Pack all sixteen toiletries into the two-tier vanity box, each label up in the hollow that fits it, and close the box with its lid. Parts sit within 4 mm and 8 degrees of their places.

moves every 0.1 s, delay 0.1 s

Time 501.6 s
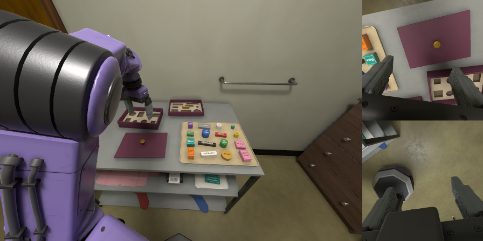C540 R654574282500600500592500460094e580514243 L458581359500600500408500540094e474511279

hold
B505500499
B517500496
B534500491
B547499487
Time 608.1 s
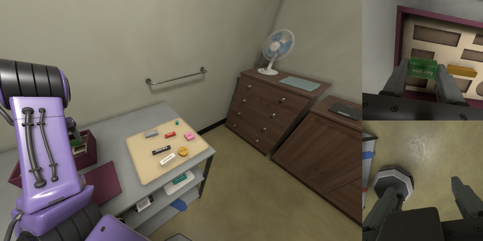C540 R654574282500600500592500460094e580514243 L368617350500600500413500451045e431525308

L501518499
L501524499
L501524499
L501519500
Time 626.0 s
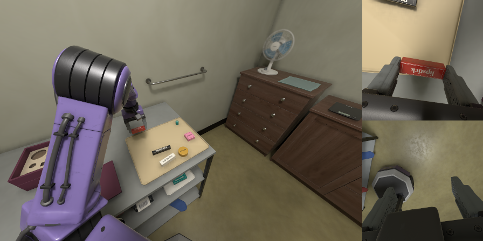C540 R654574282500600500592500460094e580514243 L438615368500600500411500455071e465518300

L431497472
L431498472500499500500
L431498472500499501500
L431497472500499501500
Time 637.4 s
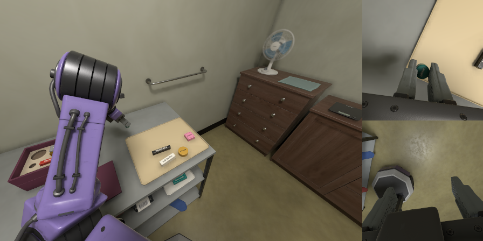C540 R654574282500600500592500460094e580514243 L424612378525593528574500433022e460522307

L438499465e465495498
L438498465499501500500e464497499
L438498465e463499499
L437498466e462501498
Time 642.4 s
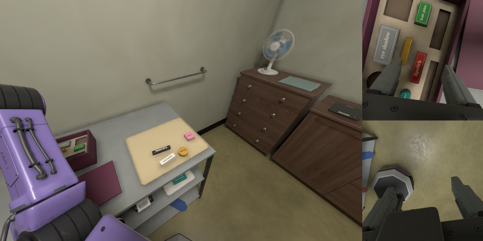C540 R654574282500600500592500460094e580514243 L354613333529594520553501415067e417532308

L571503520498519501500e555486513
L571503520499519501500e555488510
L571503521499519501500e554490506
L571503521499519501500e553491503
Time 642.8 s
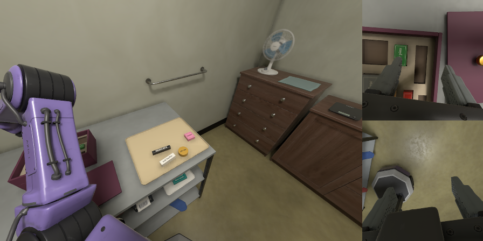C540 R654574282500600500592500460094e580514243 L374614339531594513537500407067e431528311

L571503521499519501500e552493500
L570502520499519501500e551495498
L570502520500519501500e550497495
L570502521500519501500e548499493
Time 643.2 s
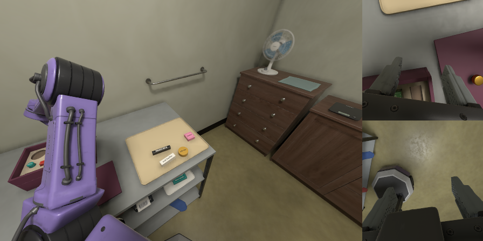C540 R654574282500600500592500460094e580514243 L399615346530595504514500401067e453525311

L570503521500519501500e545500491
L569503521500519501500e543502490
L569503520500518501500e540503489
L569502521500518501500e538504489
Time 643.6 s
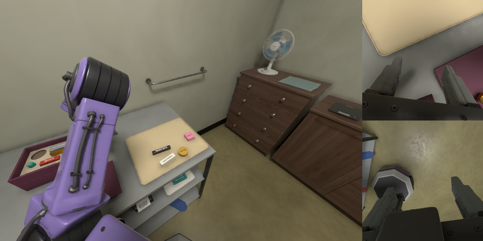C540 R654574282500600500592500460094e580514243 L422616353529596498493500400067e467526308

L569502521500518501500e535505489
L569502521500519501500e532506489
L569503521501519501500e524504489
L569503521501519501500e512498490
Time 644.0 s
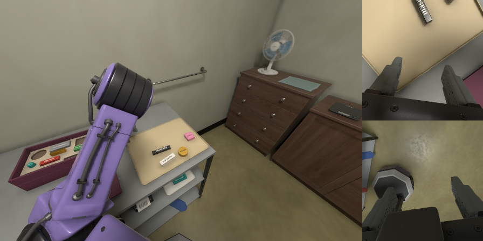C540 R654574282500600500592500460094e580514243 L444616360526596492472500404067e478528305

L569502521501518501500e501494492
L568501521501518501500e497495496
L568501522501518501500e496499501
L568501522501518501500e502506506
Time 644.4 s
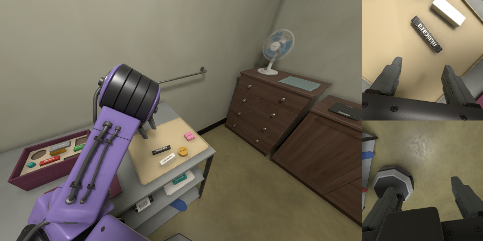C540 R654574282500600500592500460094e580514243 L467617367522597487453499412067e479526303

L569501523501518501500e508513509
L569502522501519501500e509518512
L569503522502519500500e508522515
L568504521502518500500
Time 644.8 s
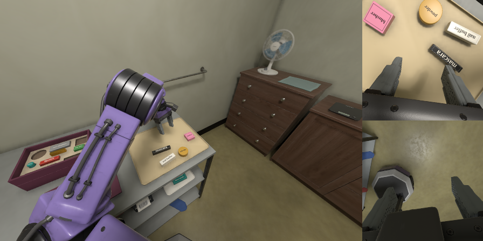C540 R654574282500600500592500460094e580514243 L489618374517597484435499424067e481532307

L567508521502518500500
L564514520502518501500
L550526516501517501500
L533537511501515500500
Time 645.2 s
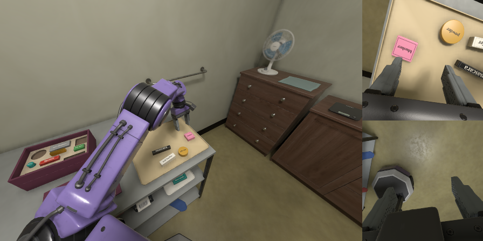C540 R654574282500600500592500460094e580514243 L508620380513598483423499437067e484540312

L516539506501511500500
L506533503501508499500
L502521501
hold
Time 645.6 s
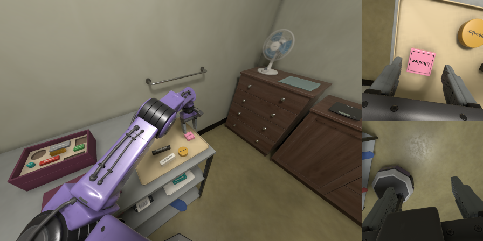C540 R654574282500600500592500460094e580514243 L517631383510598482414499448067e486552316

hold
hold
L499500500
hold
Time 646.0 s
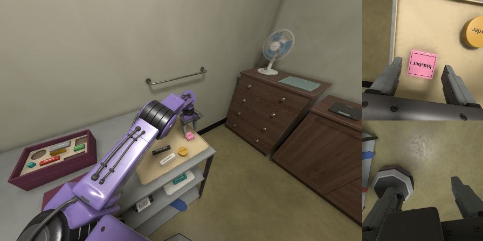C540 R654574282500600500592500460094e580514243 L517634383511598482413500450067e486553317

hold
hold
L499500500
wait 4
L500500499500501500500
L500500499500502500500
L501500499500503500500
hold
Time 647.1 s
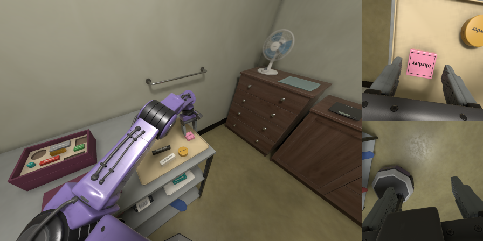C540 R654574282500600500592500460094e580514243 L516634383510598482413500451067e486553317

hold
hold
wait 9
L499508500
L499516500
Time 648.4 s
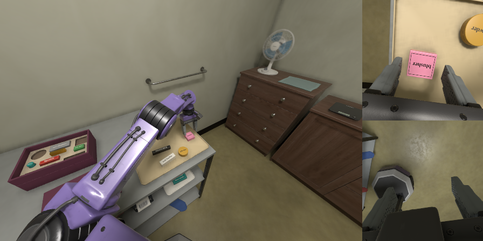C540 R654574282500600500592500460094e580514243 L517634383510598482412500452067e486553317

L499522500
L500521500
L500517500
L500511500
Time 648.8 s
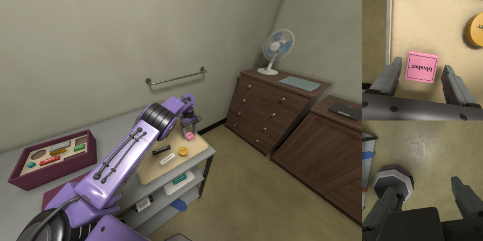C540 R654574282500600500592500460094e580514243 L516639383510598481412500452067e486556318

hold
hold
hold
L500500500500500500480
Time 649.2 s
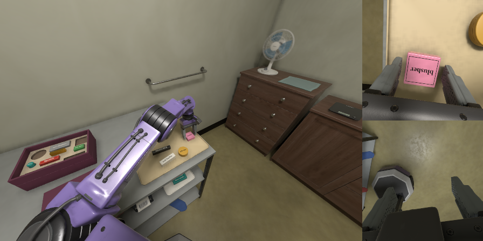C540 R654574282500600500592500460094e580514243 L516642383510598482412500452067e486558319

hold
hold
hold
L500498500
L500490500
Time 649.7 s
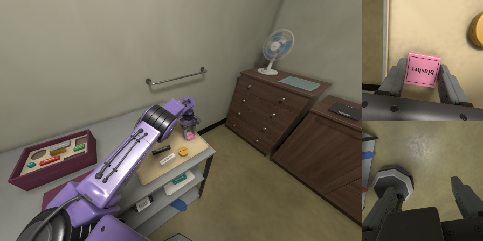C540 R654574282500600500592500460094e580514243 L516642383510598482412500452052e486558319

L500478500
L500461500
L499448499e499474491
L491442498
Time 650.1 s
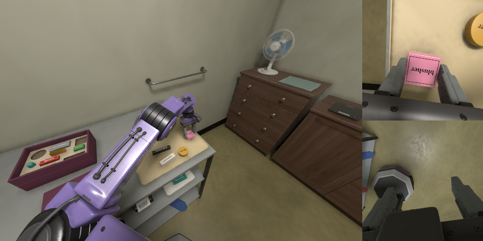C540 R654574282500600500592500460094e580514243 L517637383510598482412500452052e486555318

L479444496
L461457494
L445471492
L434484491
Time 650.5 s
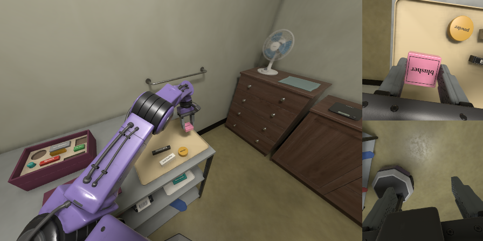C540 R654575282500600500592500460094e580514243 L511619382510598482412500452052e484544314

L430492490500499501500e482472489
L429496490e482477491
L429497490e481480494
L429497490e478482496
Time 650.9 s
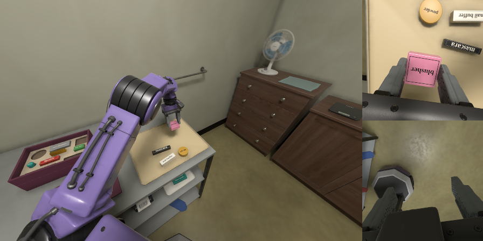C540 R654574282500600500592500460094e580514243 L487615379510598482412500452052e476531309

L428497490e476485498
L428498490e475488500
L428497490e473490501
L429497490e472491502
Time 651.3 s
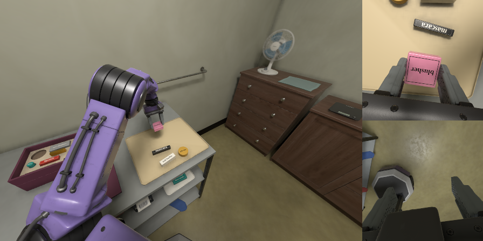C540 R654574282500600500592500460094e580514243 L467614376510598482413500451052e470528309

L429497489e471493503
L429497490e470495503
L429497490e469497504
L429498490e468499505
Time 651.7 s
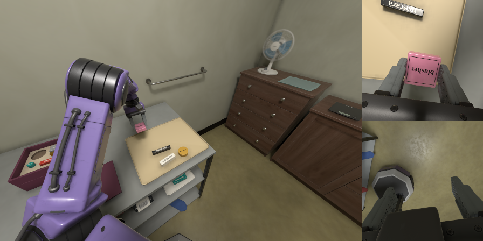C540 R654574282500600500592500460094e580514243 L443613373510598482413500452052e461525310

L429497490e466501505
L429497490e465503505
L429497490e464506505
L429497490e462508505
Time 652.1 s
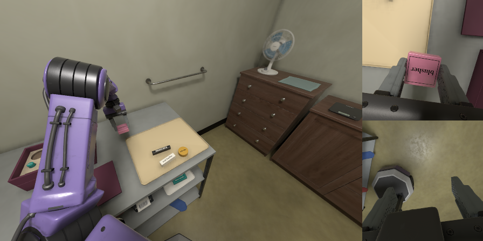C540 R654574282500600500592500460094e580514243 L420612370510598482413500451052e450525311

L429498490500499500500e461510504
L429498489
L429498489
L429499490
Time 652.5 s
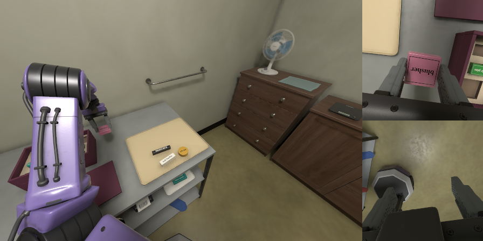C540 R654574282500600500592500460094e580514243 L394611366511598482413500451052e433529313

L430500490
L434504491
L442509491
L457514494
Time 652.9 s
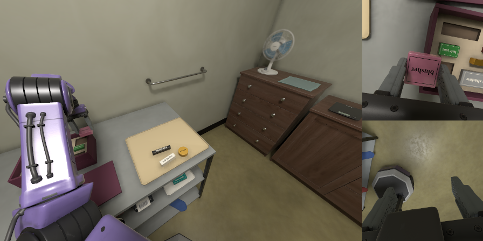C540 R654574282500600500592500460094e580514243 L375611363511598482413500451052e422535313

L472516496
L486512499
hold
hold
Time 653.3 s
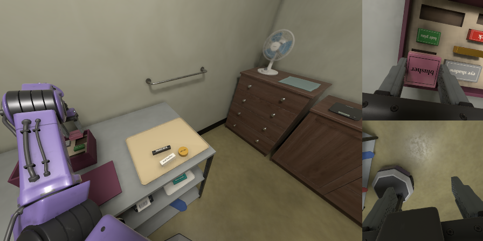C540 R654574282500600500592500460094e580514243 L363616362511598482413500451052e414542313

hold
hold
L501509500
L501518500
L500524500
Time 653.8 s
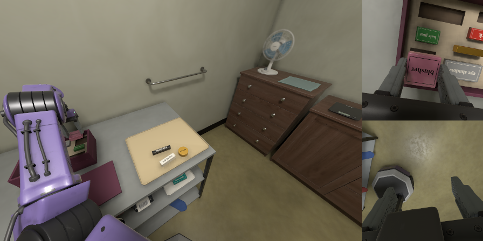C540 R654574282500600500592500460094e580514243 L363618362510598482413500451052e414543314

L500523500
L500519500
L500514500
L500508499
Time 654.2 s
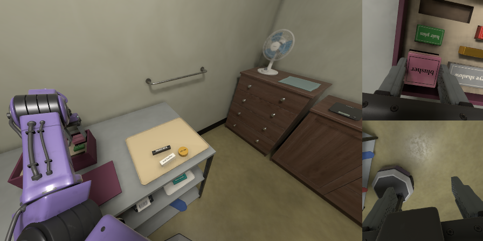C540 R654574282500600500592500460094e580514243 L363624362510598482413500451052e413545315

hold
hold
hold
hold
